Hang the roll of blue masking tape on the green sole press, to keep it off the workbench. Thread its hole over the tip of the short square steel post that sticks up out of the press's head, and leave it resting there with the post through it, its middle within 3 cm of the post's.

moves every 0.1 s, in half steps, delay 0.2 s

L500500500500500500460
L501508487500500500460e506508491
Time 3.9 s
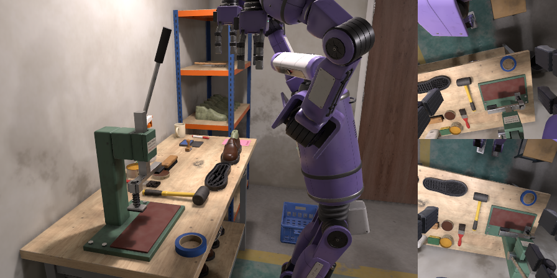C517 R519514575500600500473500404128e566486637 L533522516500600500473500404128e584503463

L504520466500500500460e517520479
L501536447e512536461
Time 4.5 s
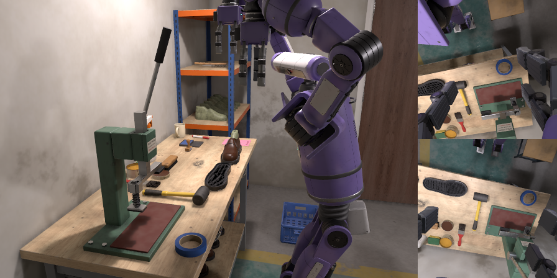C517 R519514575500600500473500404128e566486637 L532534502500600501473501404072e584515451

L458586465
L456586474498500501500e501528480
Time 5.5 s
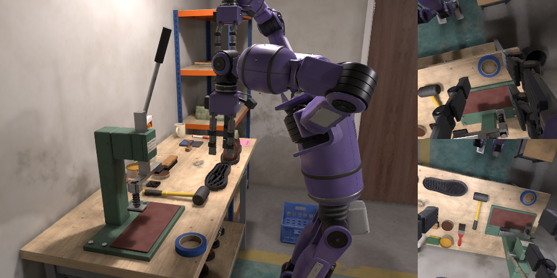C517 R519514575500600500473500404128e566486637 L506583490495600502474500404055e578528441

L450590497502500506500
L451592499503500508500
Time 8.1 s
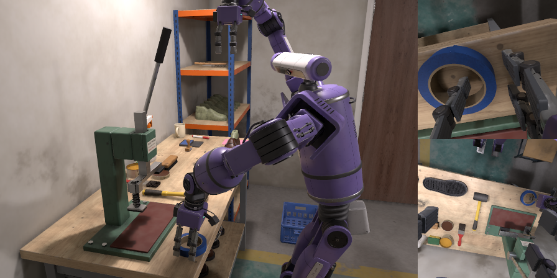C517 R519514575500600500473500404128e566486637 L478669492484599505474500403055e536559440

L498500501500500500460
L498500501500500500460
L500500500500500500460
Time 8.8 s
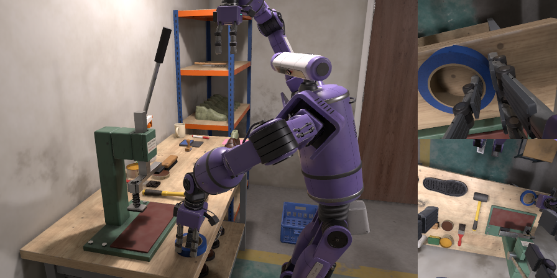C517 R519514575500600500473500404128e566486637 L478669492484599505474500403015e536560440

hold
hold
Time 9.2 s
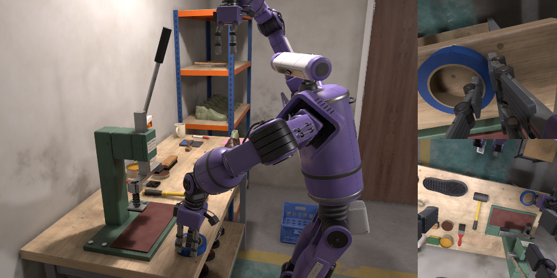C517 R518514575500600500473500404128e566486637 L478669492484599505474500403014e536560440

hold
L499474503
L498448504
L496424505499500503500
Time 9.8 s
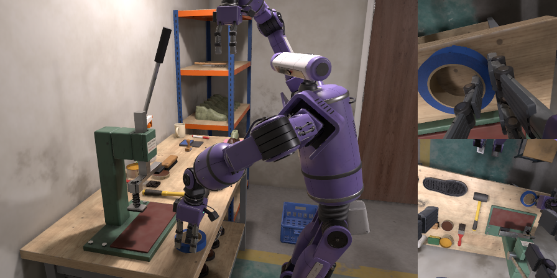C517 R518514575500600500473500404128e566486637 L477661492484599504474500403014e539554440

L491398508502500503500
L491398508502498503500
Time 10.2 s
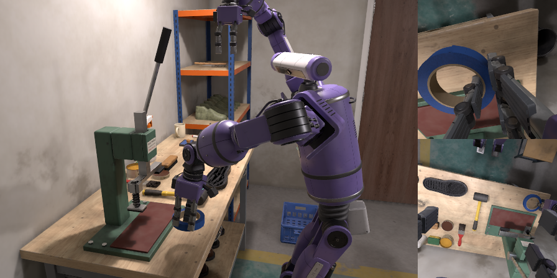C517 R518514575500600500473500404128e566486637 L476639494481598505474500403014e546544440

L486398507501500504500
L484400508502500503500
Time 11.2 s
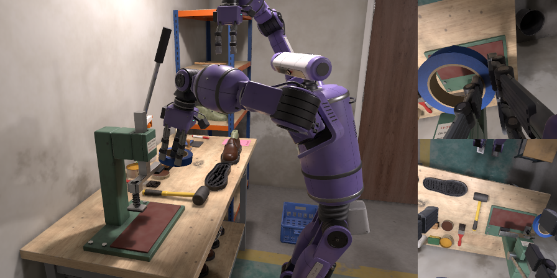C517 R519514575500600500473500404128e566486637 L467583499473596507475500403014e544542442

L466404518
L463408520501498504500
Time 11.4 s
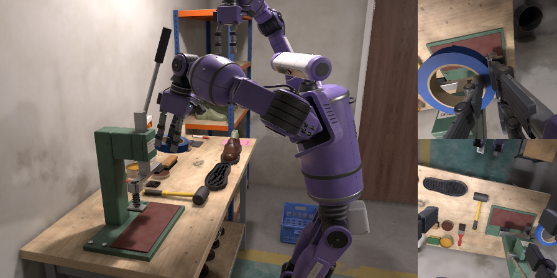C517 R518514575500600500473500404128e566486637 L463572501471595507475500403014e538543444

L456412524
L449422529501500504500e429484556
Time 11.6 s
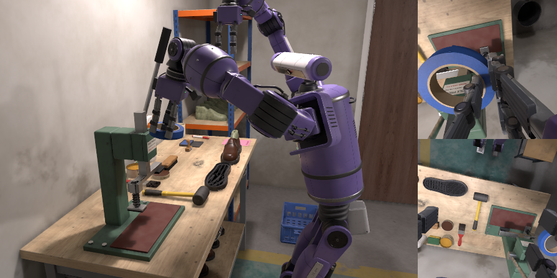C517 R519514575500600500473500404128e566486637 L460561503470595508475500403014e529544449

L446434531499500506500e449466553
L450456533e464466543
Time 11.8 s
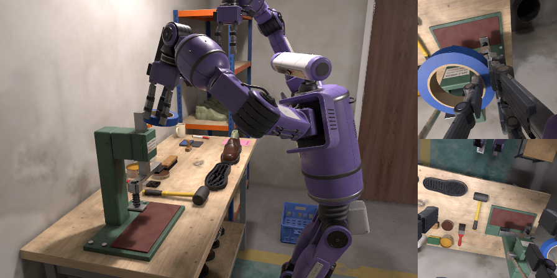C517 R518514575500600500473500404128e566485637 L455552505469595508476500403014e520543455

L459484529e472480533
L472494516e487490516
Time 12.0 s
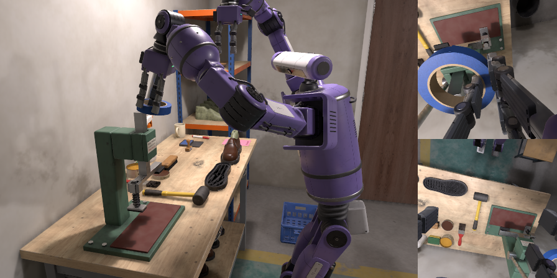C517 R518514575500600500473500404128e566485637 L449545509468594508476500403014e516539461

hold
hold
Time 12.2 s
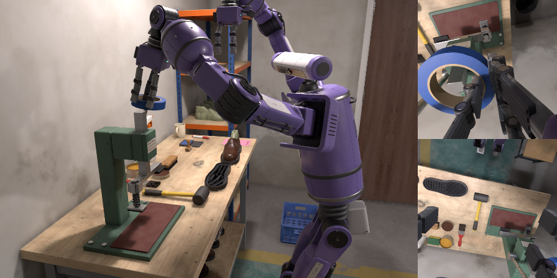C517 R518514576500600500473500404128e566486637 L445544512468594507476499403014e514538463

L503498498501500502500
L499500503
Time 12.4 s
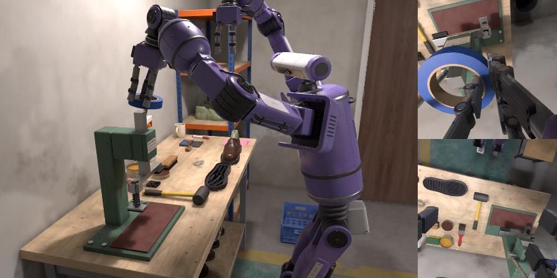C517 R518514575500600500473500404128e566486637 L444544512467594507476499403014e514538463

L481508515
L466518525
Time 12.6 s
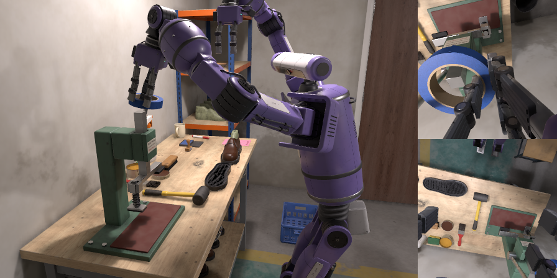C517 R519514575500600500473500404128e566486637 L445544512466594508476499403014e515538463

L463530527501500494500
L469538523499500491500
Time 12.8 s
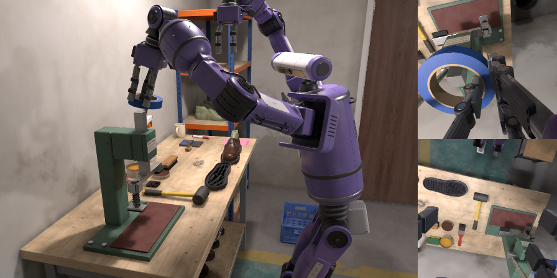C517 R519514575500600500473500404128e566486637 L442545514467594508476499403014e512538466

L481546515498500489500
L493548507498500489500
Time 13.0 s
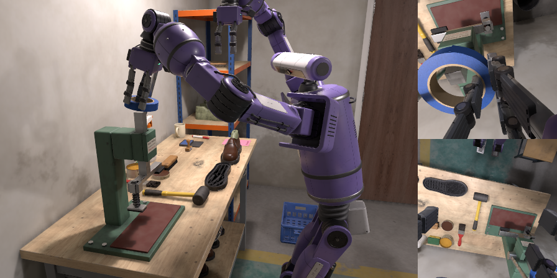C517 R518514575500600500473500404128e566486637 L438549517470595508476500403014e509539469

L498550504500500488500
L499550503498500487500
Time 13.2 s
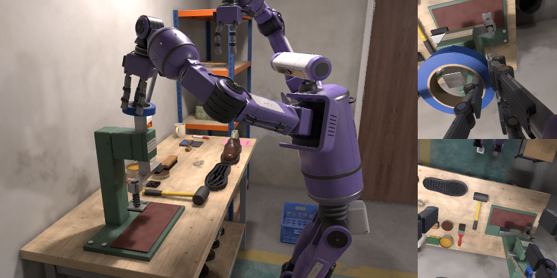C517 R518514576500600500473500404128e566486637 L436554518474596507476500403014e507541470

L498546501498500489500
L498542501499500491500
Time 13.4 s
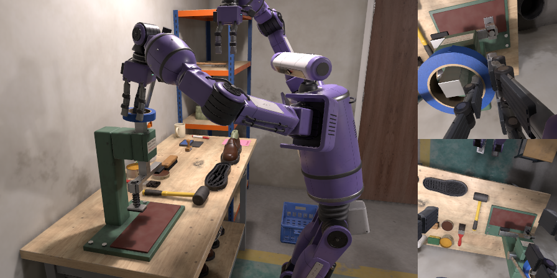C517 R519514575500600500473500404128e566486637 L436560519478597506476501403014e506543470

L500532500
L500524500
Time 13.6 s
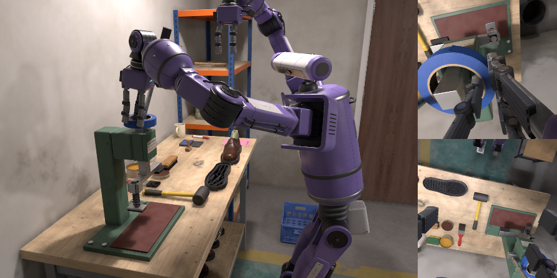C517 R518514575500600500473500404128e566486637 L436565519482598505476501403014e506545470

L501512502
L501504502
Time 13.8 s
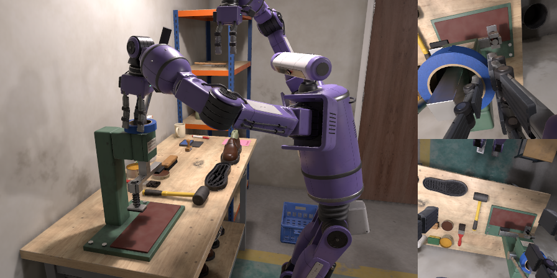C517 R518514575500600500473500404128e566486637 L436568519483598505476501403014e506546469

hold
hold
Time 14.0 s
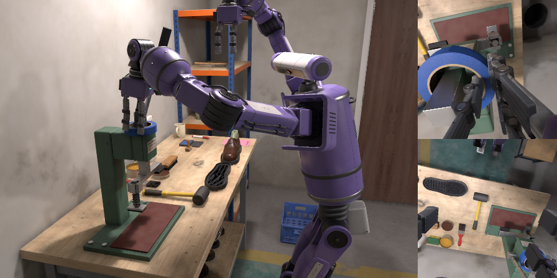C517 R519514575500600500473500404128e566486637 L436569519483598505476501403014e506546469

L500502500500500500511
hold
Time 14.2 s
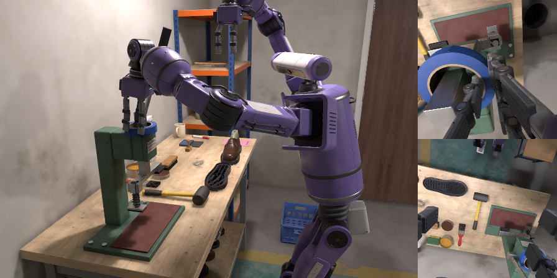C517 R519514575500600500473500404128e566486637 L436569519483598505476501403014e506546469

hold
hold
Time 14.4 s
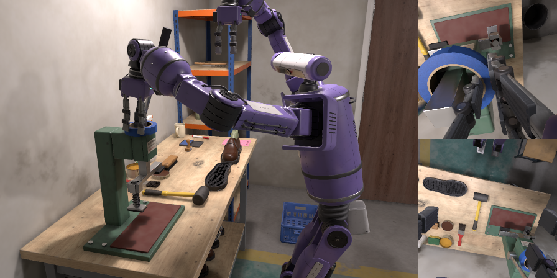C517 R518514575500600500473500404128e566486637 L436569519483598505476501403015e506546469

hold
hold
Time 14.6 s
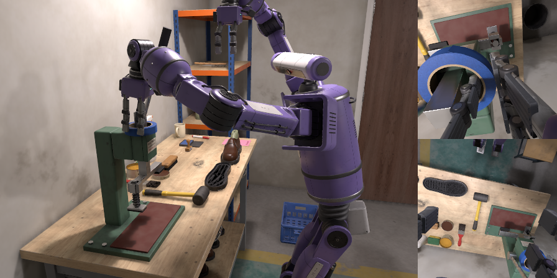C517 R518514575500600500473500404128e566486637 L436569519483598505476501403026e506546469

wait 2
L503476498
L508450497e505468508
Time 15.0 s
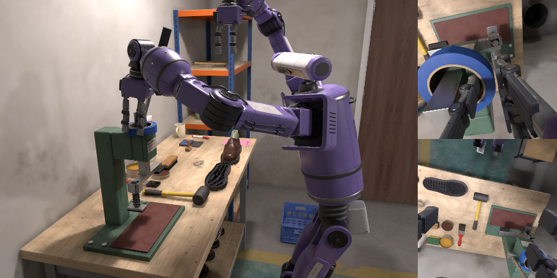C517 R519514575500600500473500404128e566486637 L436569519483598505476501403026e506546469

L517432489501498504500e516458499
L527430475500498507500e526464485
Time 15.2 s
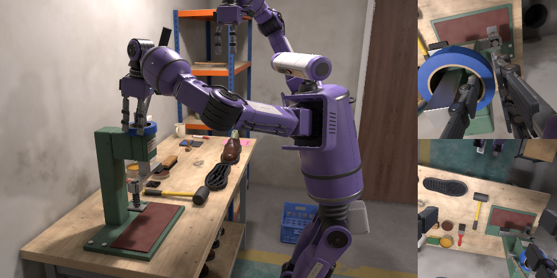C517 R518514575500600500473500404128e566486637 L436566519483598505476501403026e506543470

L540446455502500511500
L548460435502500513500
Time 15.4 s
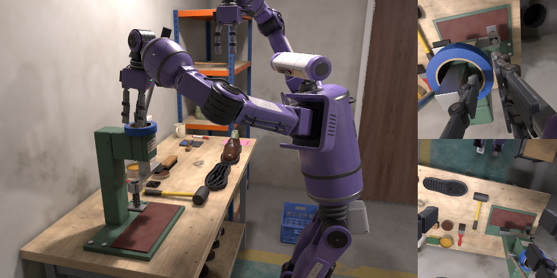C517 R518514576500600500473500404128e566486637 L439558517481598505477501403026e509539469

L552476423502500513500
L550478427503500512500
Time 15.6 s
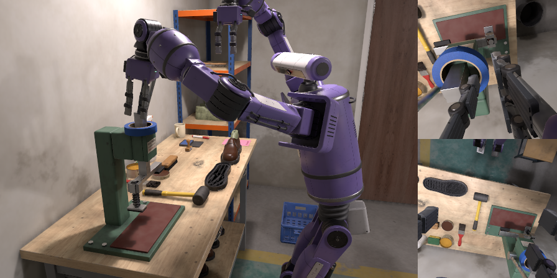C517 R518514576500600500473500404128e566486637 L443552511477597506477500403026e516538462

L543482438503500508500
L532486455502500506500
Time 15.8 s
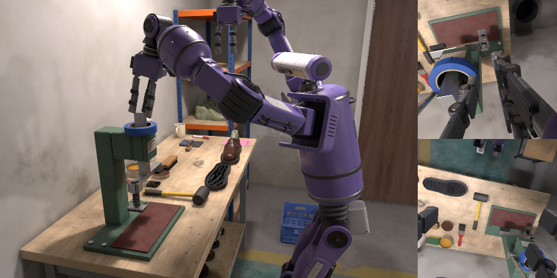C517 R518514575500600500473500404128e566486637 L449550503471596507477500403026e524538454

L516492477
L504498492
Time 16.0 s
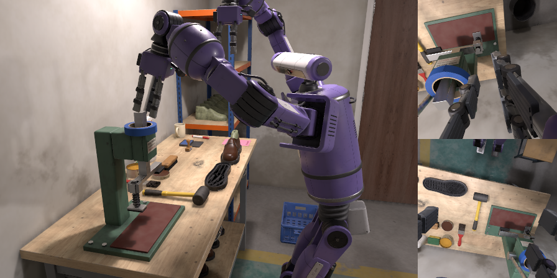C517 R519514575500600500473500404128e566486637 L454548496468595508477500403026e530539450

hold
hold
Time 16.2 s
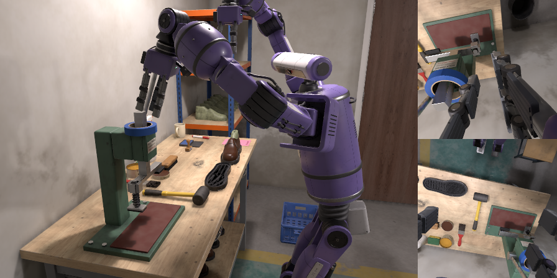C517 R519514575500600500473500404128e566486637 L455547494467594508477500403026e531539450

hold
hold
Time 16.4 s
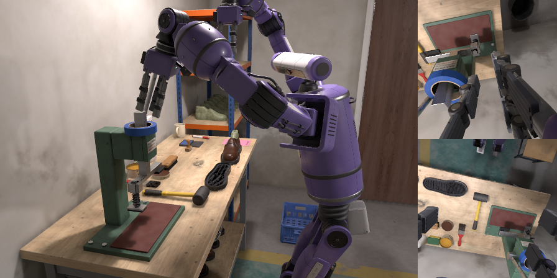C517 R518514575500600500473500404128e566486637 L455547494468594508477500403026e530539450

hold
hold
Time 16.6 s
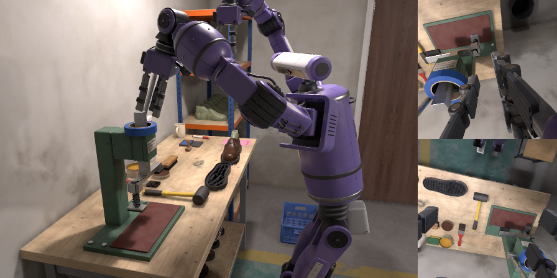C517 R519514575500600500473500404128e566486637 L455547494468594508477500403026e530539450

hold
hold
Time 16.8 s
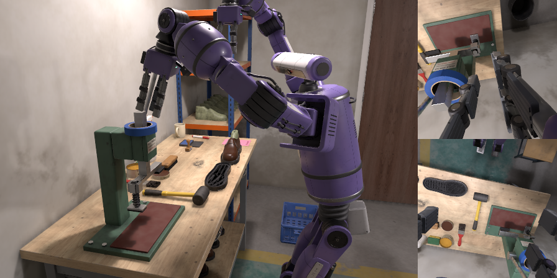C517 R519514575500600500473500404128e566486637 L455547494468594508477500403026e530538450

hold
hold
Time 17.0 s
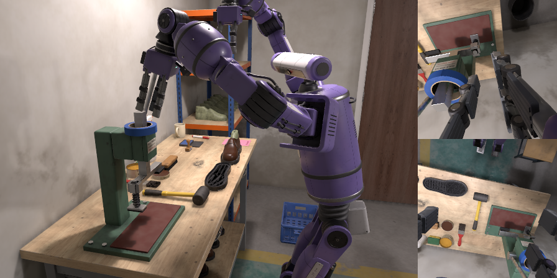C517 R518514575500600500473500404128e566486637 L455547494468594508477500403026e530539450

hold
hold
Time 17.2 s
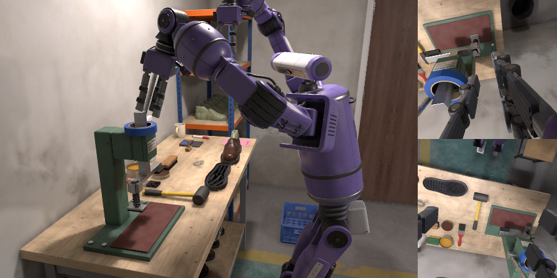C517 R519514575500600500473500404128e566486637 L455547494468594508477500403026e530539450

hold
hold
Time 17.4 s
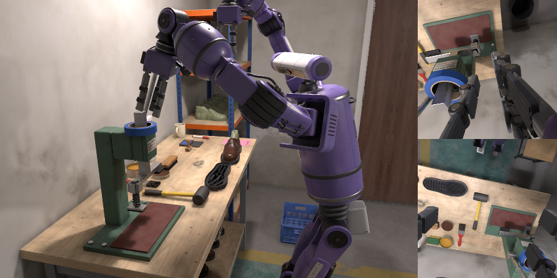C517 R519514575500600500473500404128e566486637 L455547494468594508477500403026e530539450

hold
hold
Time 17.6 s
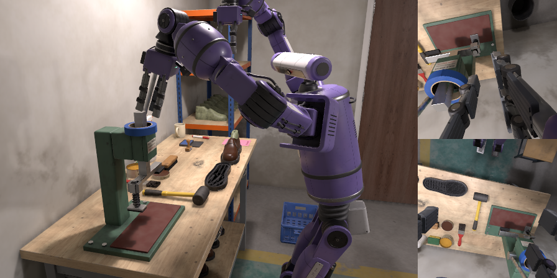C517 R518514575500600500473500404128e566486637 L455547494468594508477500403026e530539450

done
